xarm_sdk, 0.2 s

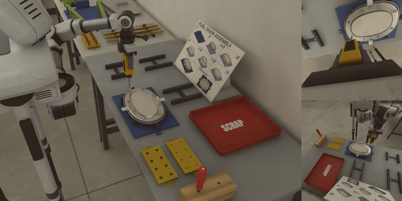R 589 179 1068, 0 0 -100, 0 -100 0, 42. Base. Camera 191 -951 1788, 33 71 -62, 91 -41 1
arm.set_servo_cartesian([589.1, 178.6, 1068.4, -179.8, 0.2, -0.2])
arm.set_gripper_position(323)
base.move(0.0, 0.0, 0.0)

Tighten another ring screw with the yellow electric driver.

arm.set_servo_cartesian([588.2, 179.0, 1064.4, -179.8, 0.2, -0.7])
arm.set_gripper_position(247)
base.move(0.0, 0.1, 0.0)
